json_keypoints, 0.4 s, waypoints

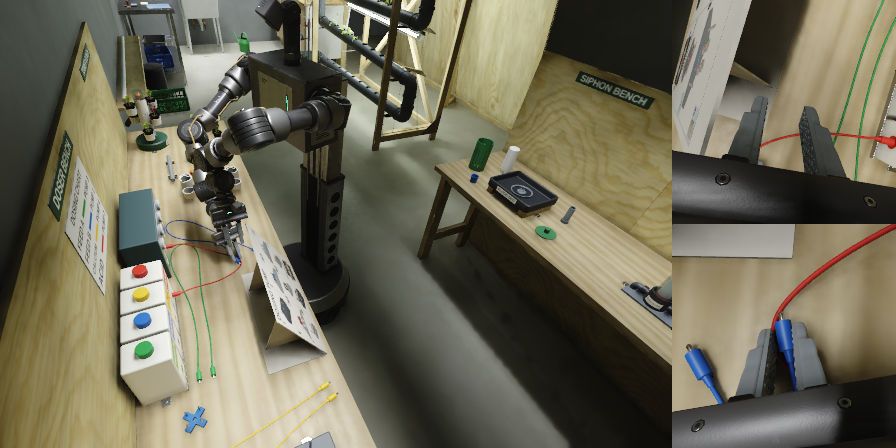R 465 158 22, 4 59 -81, 100 -6 0, 16. L 508 280 229, 11 42 -90, 97 -24 0, 30. Base. Camera 862 1099 1071, -53 -53 -66, -74 67 6
{"right": {"points": [460.1, 88.0, 119.5, 446.6, 159.4, 22.3, 482.5, 157.1, 22.3]}, "left": {"points": [495.2, 228.9, 337.4, 532.1, 273.6, 229.4, 484.0, 285.5, 229.3]}, "base": [0.0, 0.0, 0.000]}

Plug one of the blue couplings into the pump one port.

{"right": {"points": [467.2, 86.7, 119.4, 454.5, 158.1, 22.2, 489.1, 155.8, 22.3]}, "left": {"points": [495.2, 228.8, 337.5, 532.1, 273.5, 229.5, 484.0, 285.4, 229.3]}}
